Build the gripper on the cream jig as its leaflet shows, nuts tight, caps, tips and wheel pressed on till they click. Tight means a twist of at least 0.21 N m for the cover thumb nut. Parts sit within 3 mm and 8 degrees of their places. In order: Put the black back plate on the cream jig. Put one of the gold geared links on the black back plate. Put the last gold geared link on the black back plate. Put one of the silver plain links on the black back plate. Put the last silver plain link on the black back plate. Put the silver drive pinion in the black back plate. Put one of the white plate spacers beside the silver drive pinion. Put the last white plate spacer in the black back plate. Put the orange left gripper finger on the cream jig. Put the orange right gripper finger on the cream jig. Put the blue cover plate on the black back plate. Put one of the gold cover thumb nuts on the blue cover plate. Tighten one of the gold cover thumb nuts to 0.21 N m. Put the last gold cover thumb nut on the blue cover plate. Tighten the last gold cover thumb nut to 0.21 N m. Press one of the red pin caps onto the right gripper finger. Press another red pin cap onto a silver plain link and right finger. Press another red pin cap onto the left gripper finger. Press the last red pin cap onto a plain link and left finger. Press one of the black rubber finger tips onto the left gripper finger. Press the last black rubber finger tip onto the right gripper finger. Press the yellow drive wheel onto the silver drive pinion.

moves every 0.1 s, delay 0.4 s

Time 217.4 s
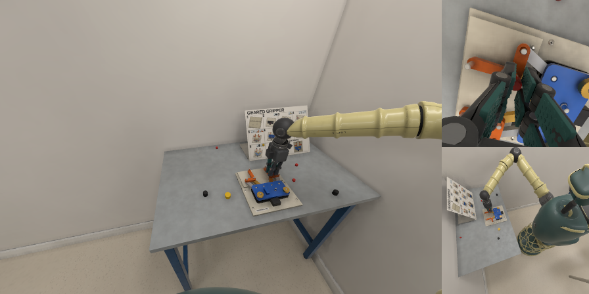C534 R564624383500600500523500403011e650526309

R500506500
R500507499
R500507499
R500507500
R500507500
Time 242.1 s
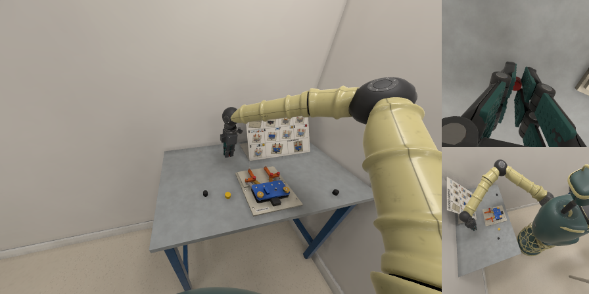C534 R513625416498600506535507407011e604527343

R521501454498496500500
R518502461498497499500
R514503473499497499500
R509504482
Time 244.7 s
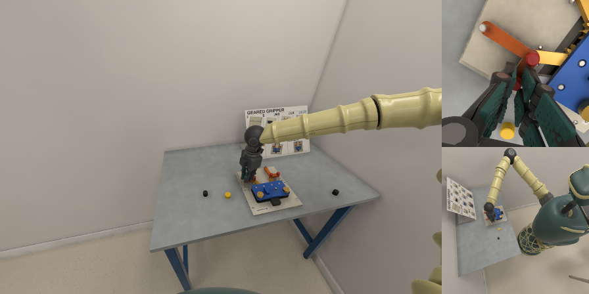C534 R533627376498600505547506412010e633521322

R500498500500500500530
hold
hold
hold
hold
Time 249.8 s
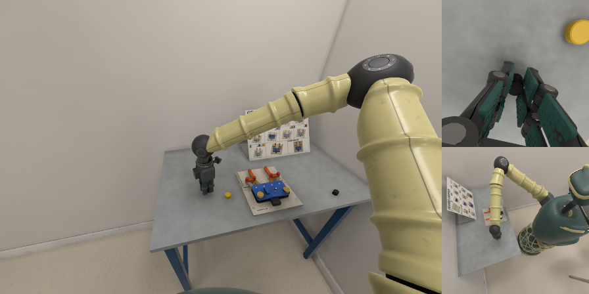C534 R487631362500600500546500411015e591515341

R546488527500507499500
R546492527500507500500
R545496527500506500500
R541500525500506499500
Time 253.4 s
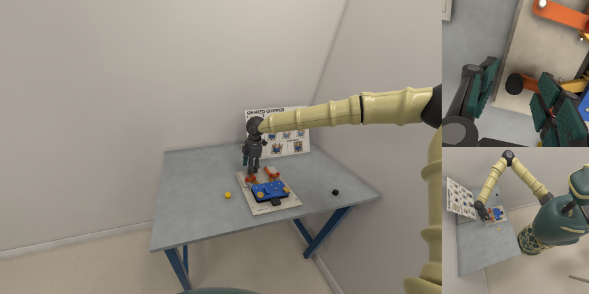C534 R539627393500600500523500403054e628523327

R495497481509500502500
R495502479509500502500
R496505484507500502500
R497507493e504503498
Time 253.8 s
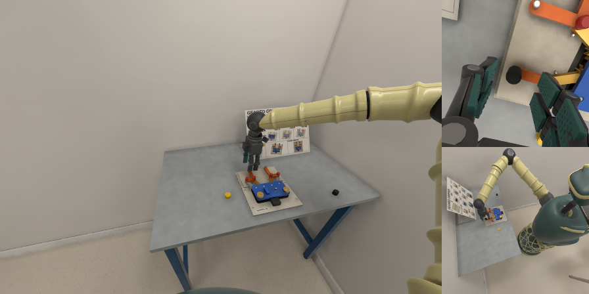C534 R539621392499600502522502403054e629520325

R499509499e501506503
R500510500e499505504
R500510500499500499500e498504505
R500513500
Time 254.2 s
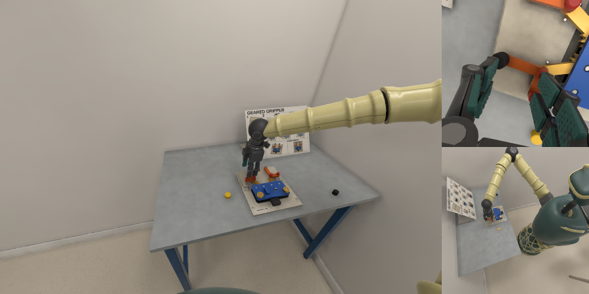C534 R537622384497599514522515404054e633517320

R500515501497500499500
R500515502494500499500
R500514502495500499500
R500514501497501500500
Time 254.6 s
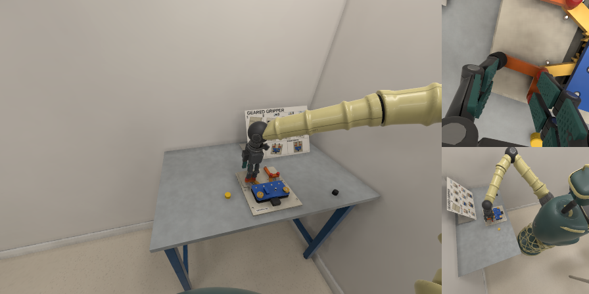C534 R537625384497599513522513403054e633518321

R500513500501501501500
R500513500505501502500
R500513500505501502500
hold
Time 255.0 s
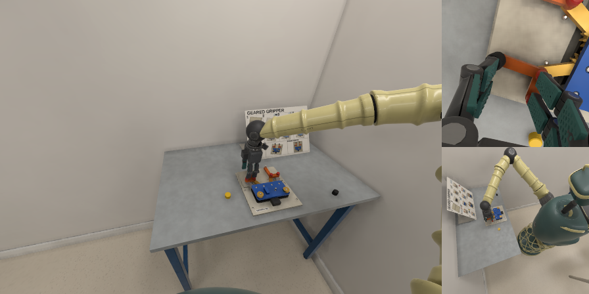C534 R537626385499600507523507403054e631519323

hold
R500504502
R500495502500500500500
R500488502494500499500
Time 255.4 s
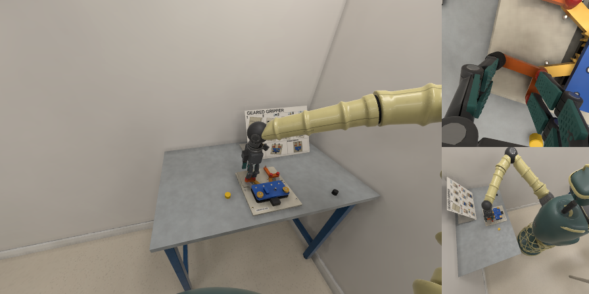C534 R537625385498599512522512403055e632519322

R499483501489500498500
R498488501492500499500
R499496501497500499500
hold
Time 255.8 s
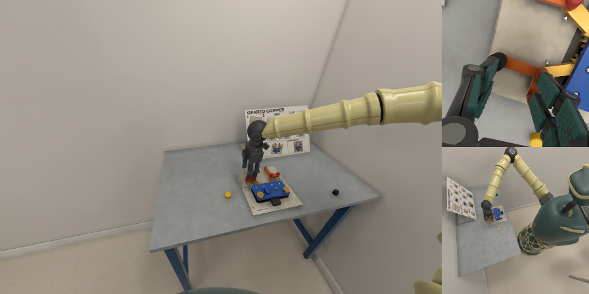C534 R537624384498600510523510403054e632518321

hold
R507500498500500500486
R517501495
R529501493
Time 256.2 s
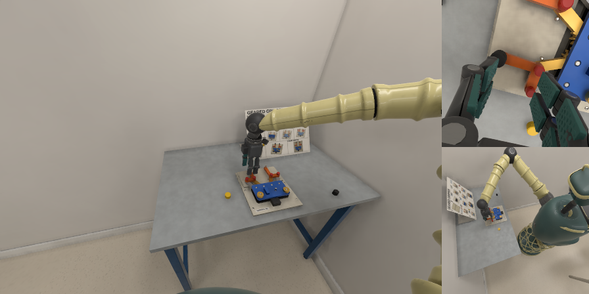C534 R537620385500600500523500403054e630517322

R537501492
R543502491e535511473
R546503489
R548503489
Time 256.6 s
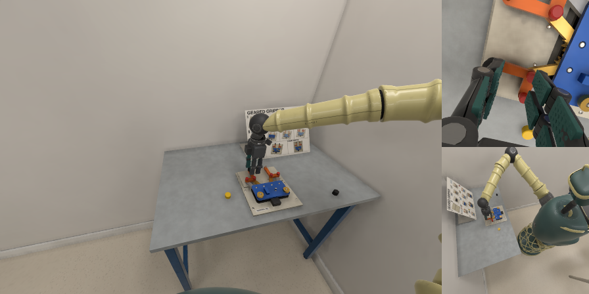C534 R542620383500600500523500403040e633518320

R549502488
R548501489
R548502489
R548504489e530521466
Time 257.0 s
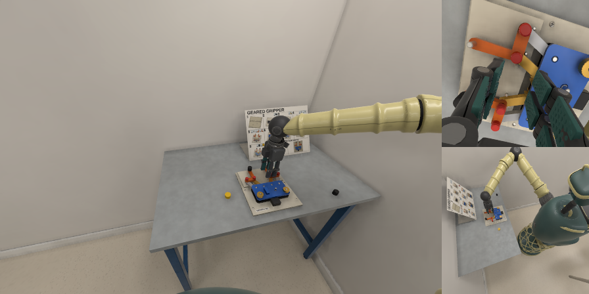C534 R561621380500600500523501403040e647522309

R548506489e528522466
R549507489e525521465
R548507489
R548506489
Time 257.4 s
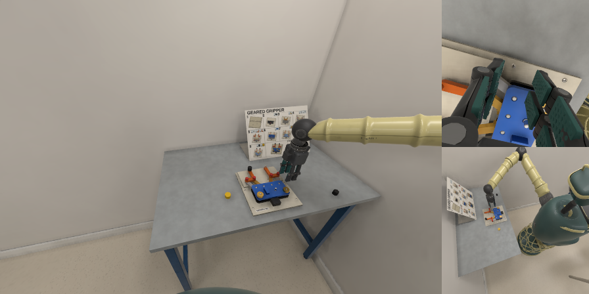C534 R583622375499600500523500403040e662528294

R548506489
R548507489
R548507490
R544506490
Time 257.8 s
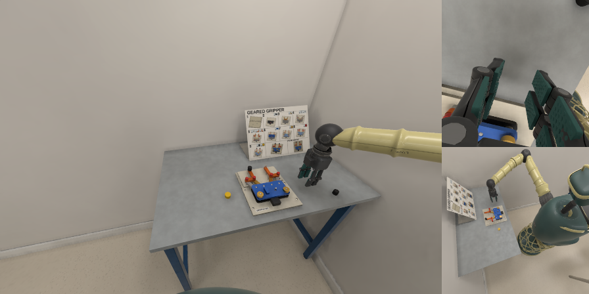C534 R604625370499600500523501403040e674538278

R537504491
R526503494
R517502497
R508500499
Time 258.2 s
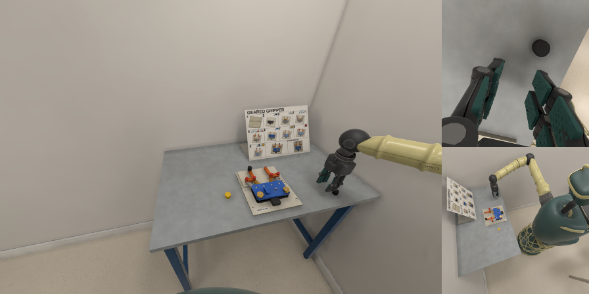C534 R625628366499600500523501403040e682549263

hold
hold
hold
hold
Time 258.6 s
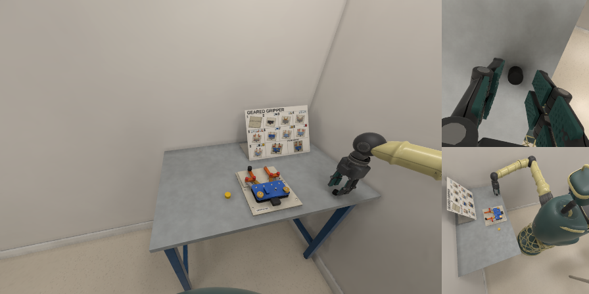C534 R636629364500600500523500403040e685557254

hold
R499499500
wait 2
R498506501
R497513501
R498514500
R499511500
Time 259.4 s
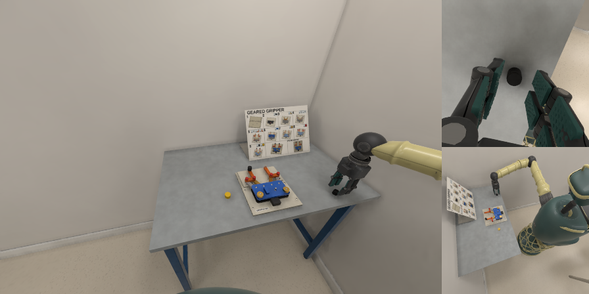C534 R636629364500600500523500403040e685557254

R500507500
R499505500
hold
hold
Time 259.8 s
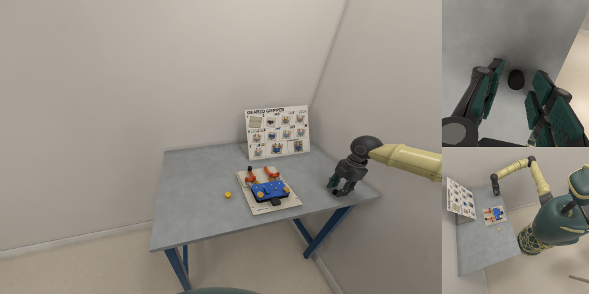C534 R635633364500600500523500403040e685557255

hold
R500499500500500500460
hold
hold
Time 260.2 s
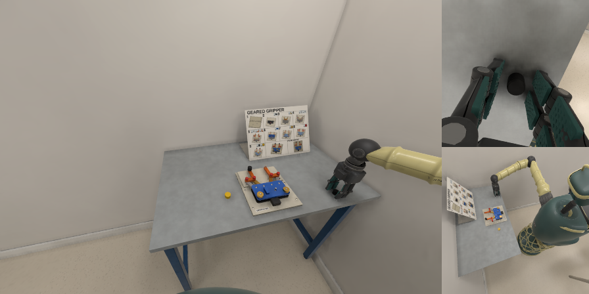C534 R635636364500600500523500403040e685557256

hold
hold
hold
hold
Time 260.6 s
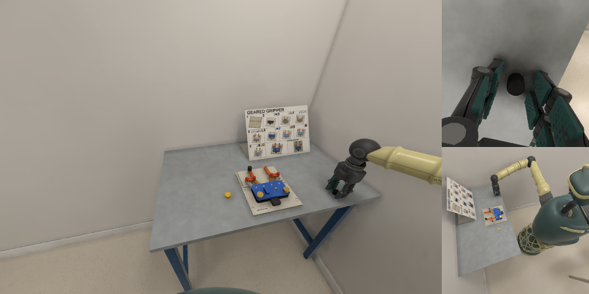C534 R635636364500600500523500403040e685557256

hold
R499498500
R499495500
R495489501
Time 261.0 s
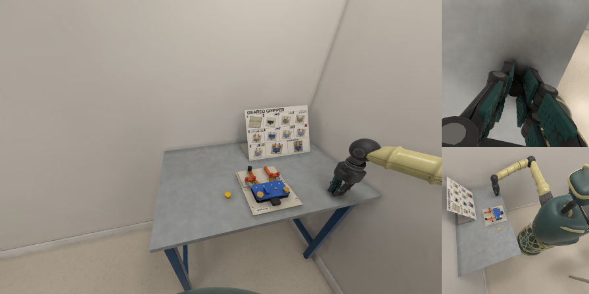C534 R635636364500600500523500403015e685557256

R489482504
R478480510
R465482516e489475528
R457484520
R454487521
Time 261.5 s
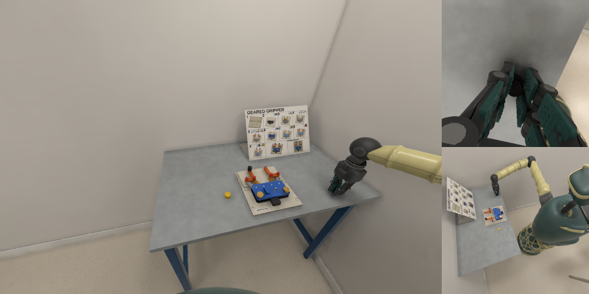C534 R635634364500600500523500403015e685556256

R453488521
R452489521
R452489522
R452489522
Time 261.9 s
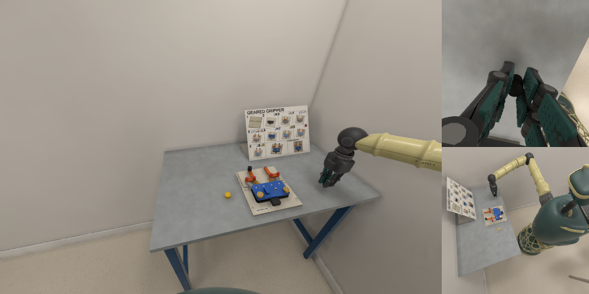C534 R621626370501600500523500403015e680546267

R452490522e473484538
R453491522e472486537
R453494522
R452498523
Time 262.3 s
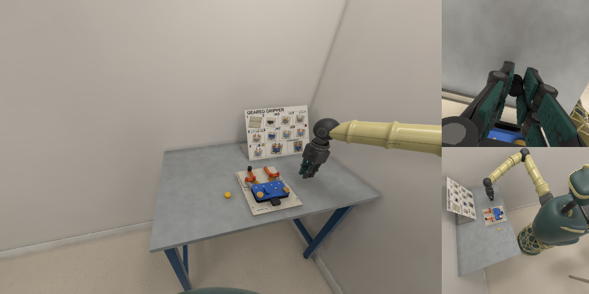C534 R601622379501600500523499403015e669533285

R454501521
R460503519
R469503515
R478502510
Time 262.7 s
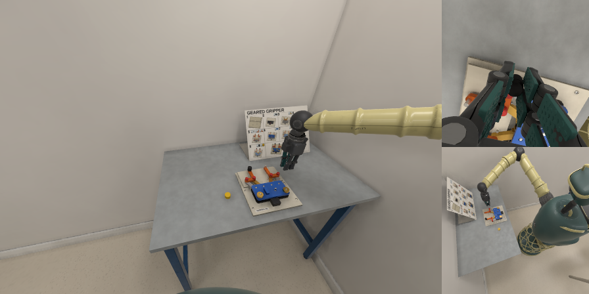C534 R580618389501600500523499403015e655526302

R488501506
R495501502
R499500500
hold
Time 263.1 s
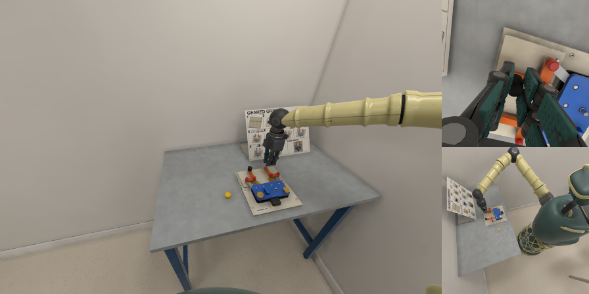C534 R562620396501600500523499403015e642522315

hold
R504503501
R508506502
R506506501
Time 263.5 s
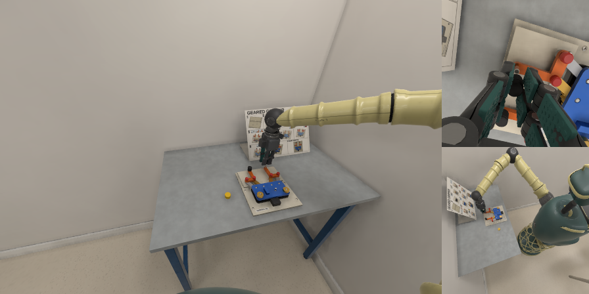C534 R559620398500600500523500403015e639522317

R502504500
R500504500
R499506500
R500507500
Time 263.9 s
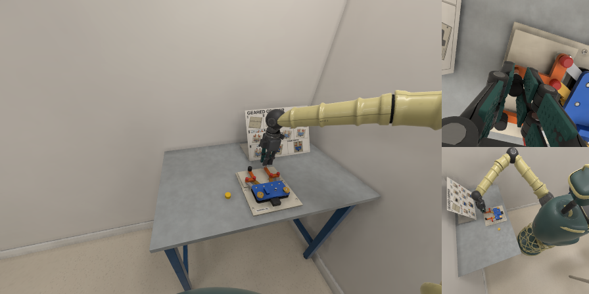C534 R561621398500600500523500403015e640523317

R500507500
R499507499
R499509499
hold
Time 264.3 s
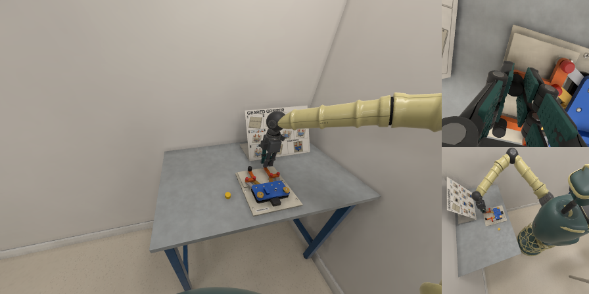C534 R562624399500600500523500403016e640524318

hold
hold
hold
hold
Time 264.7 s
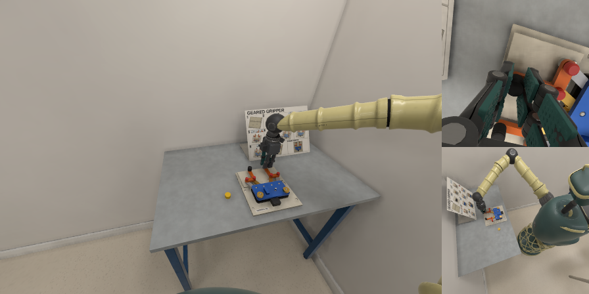C534 R561627399500600500523500403017e640525319

R499500500
Re501504501
R498500499
hold
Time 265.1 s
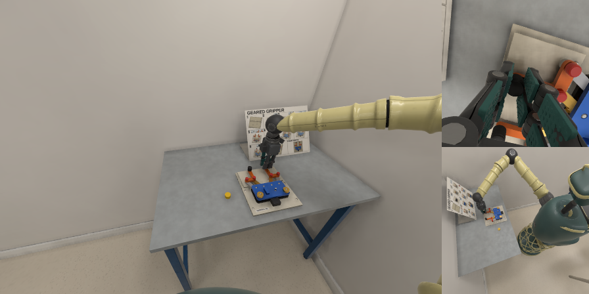C534 R561627399500600500523500403017e640525319

hold
R500499500500500500537
hold
hold
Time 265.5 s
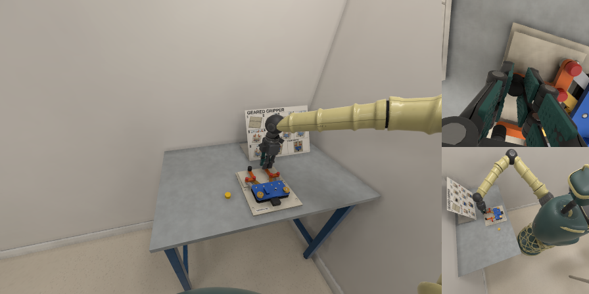C534 R561627398500600500523500403017e640526319

hold
R499500500
hold
R499498500
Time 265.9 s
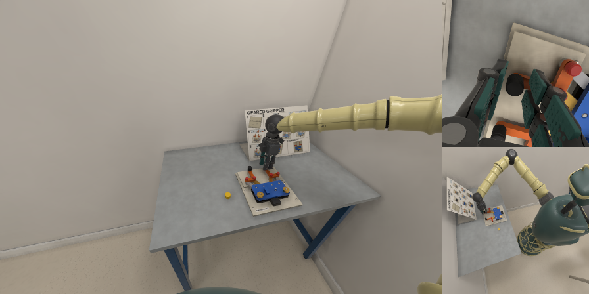C534 R561627398500600500523500403043e640526319

R500488500
R501479498
R505482492504500501500
R511492487507500502500
R514500484509500502500
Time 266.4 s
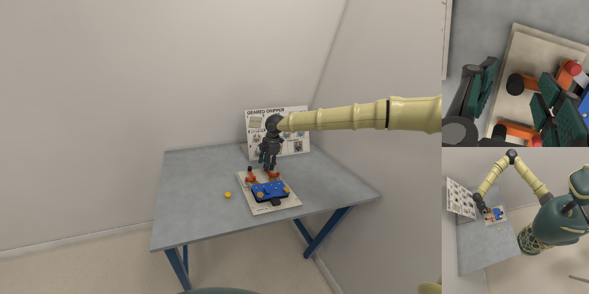C534 R561626398500600500523500403054e640526319

R513505484508500502500
R507507490505500501500
R502508497
R499509500
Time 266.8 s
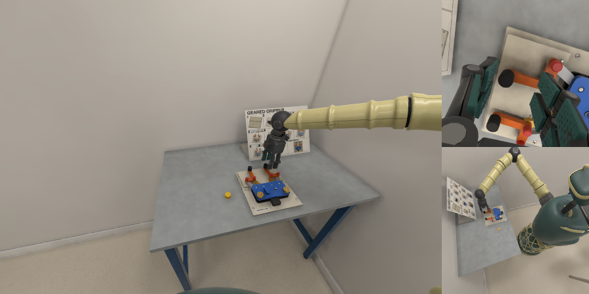C534 R564620395498600507522508403054e645523312

R499509500
R499509500499500500500
R500513500497500499500
R500515501495500499500
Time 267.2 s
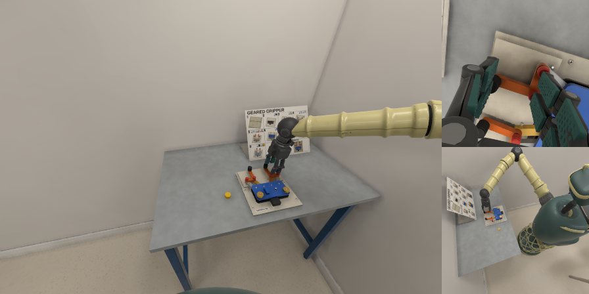C534 R567624391497599514522514404054e652525306

R500515501494500499500
R500514501496500499500
R500514500
R501514499502500500500
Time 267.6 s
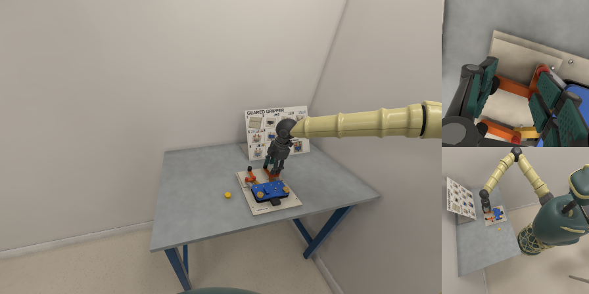C534 R567625392498599511522511403055e651525308

R501514498505500501500
R501514499504500501500
hold
hold
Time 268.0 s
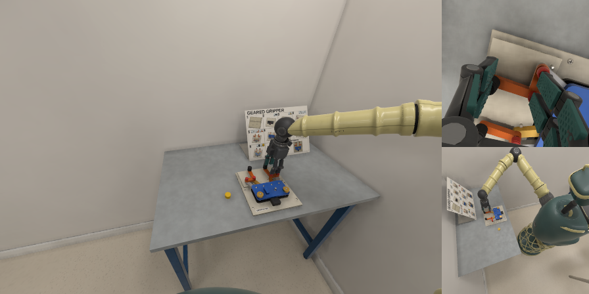C534 R567625392498600507522508403055e649525310

R500504501
R500495501500500500500
R500488502494500498500
R499483502489500497500
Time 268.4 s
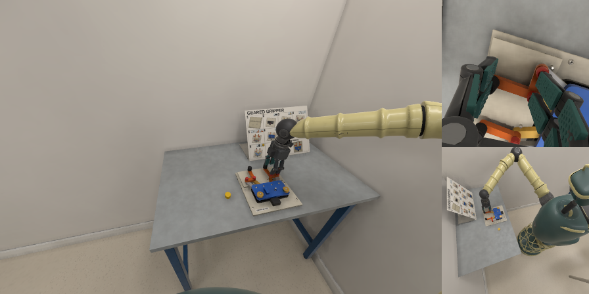C534 R567625392497599511522512403055e651525308

R497488501492499498500
hold
hold
hold
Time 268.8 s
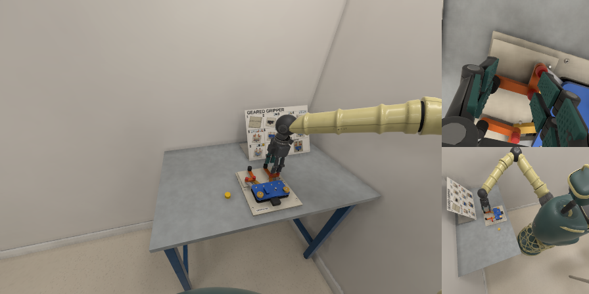C534 R567621392499600505523505403054e649524308

hold
R499499500
R496499498500500500492
R489500494
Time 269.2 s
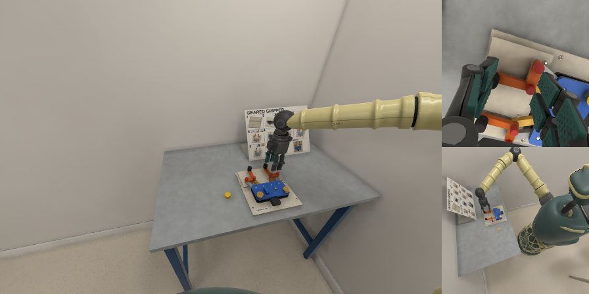C534 R567620392500600500523500403054e646522310

R479501489
R471501484e491496507
R464501480
R460501478
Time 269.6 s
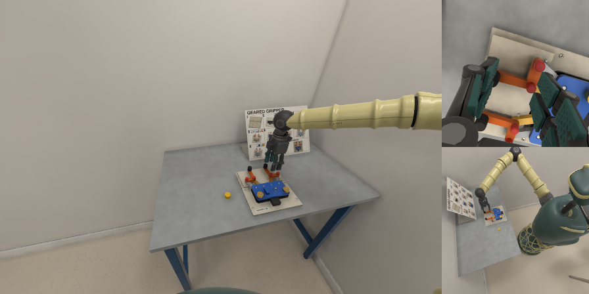C534 R566620391500600500523500403047e646522310

R457502476
R456503475
R456503475
R457503476e475492515
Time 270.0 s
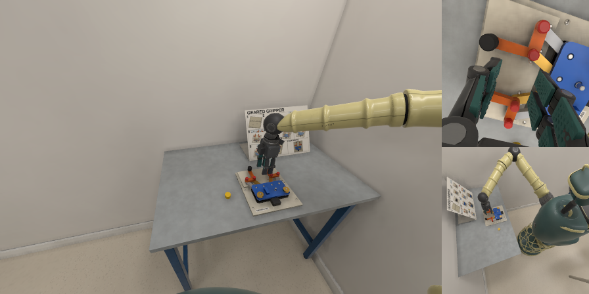C534 R553620384500600500523500403046e642520313

R457505477e474494517
R458509477
R461512478
R466514481
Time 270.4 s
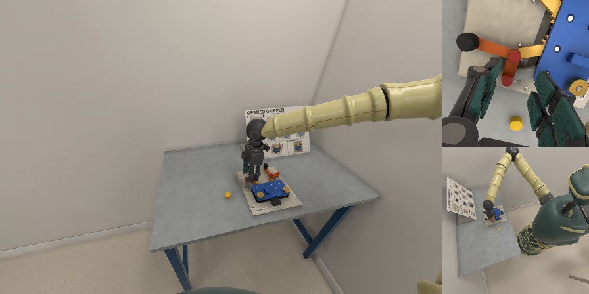C534 R534622373501600500523500403046e631514319

R474512485
R482509490
R489505494
hold
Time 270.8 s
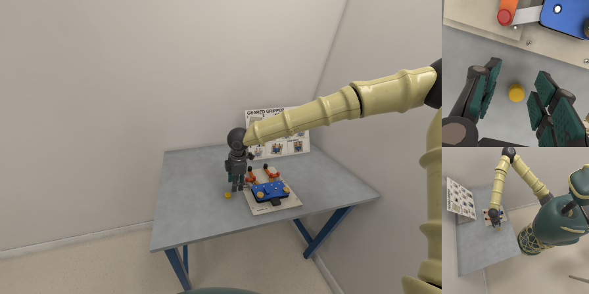C534 R517626363501600500523500403046e618511327

hold
hold
hold
R501507499
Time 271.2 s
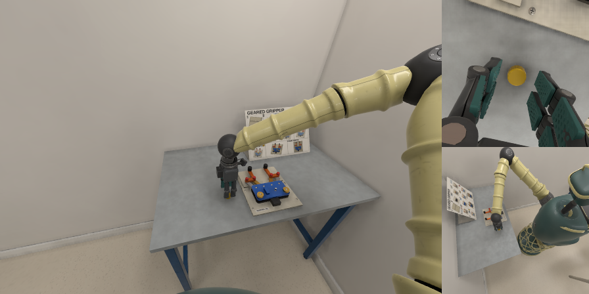C534 R510630359500600500523500403046e610510331

R501514498
R501516499
R500512500
R500508500
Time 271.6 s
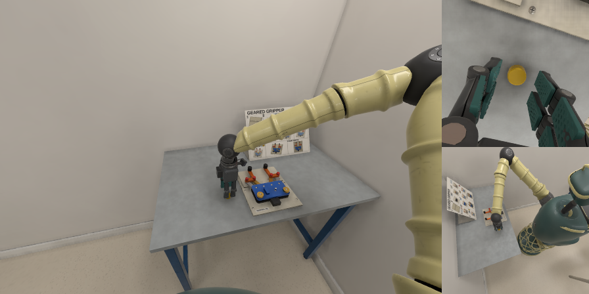C534 R510630359500600500523500403046e610510331

R500505499
R500503499
R500501500
hold
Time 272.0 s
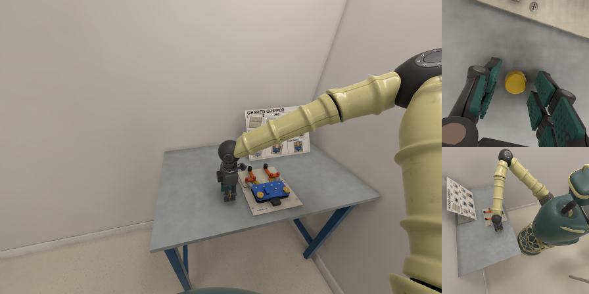C534 R510636358500600500523500403046e609513333

hold
R500500500500500500460
R500500500500500500460
R500500500500500500460
R499499500500500500468
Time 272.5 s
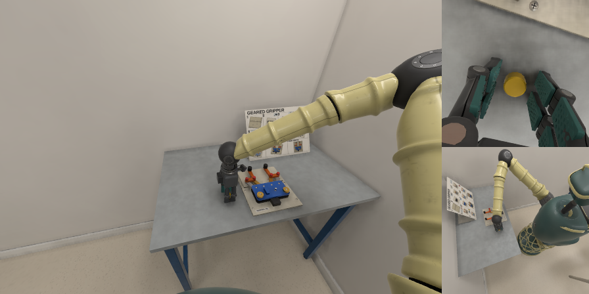C534 R510637358500600500523500403046e608513334

hold
hold
hold
R500496500
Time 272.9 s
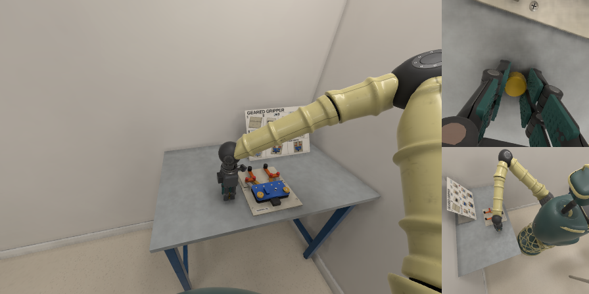C534 R510637358500600500523500403024e608513334

R501492500
R506484499e511497492
R512478500
R523473501
R532470501
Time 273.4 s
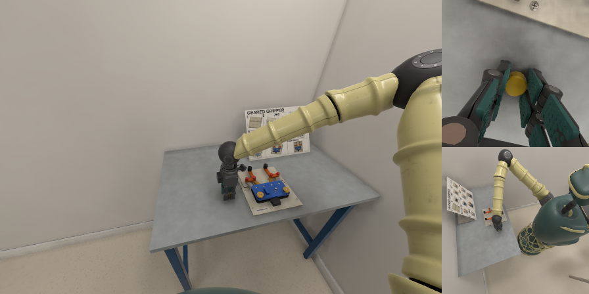C534 R510636358500600500523500403023e608513333

R539470501
R543475501
R547485501e541507469
R549494502e541512470
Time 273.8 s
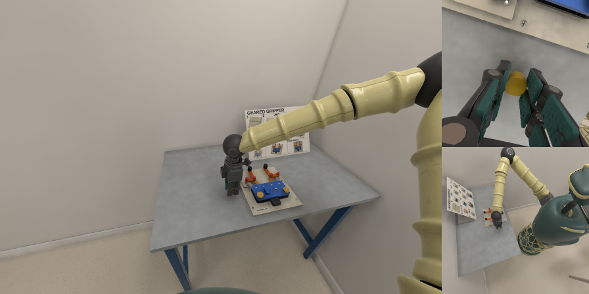C534 R516628358500600500523500403023e616510327

R550502502e539515471
R550507501e536516472
R544511501e530517477
R537512501e524515481
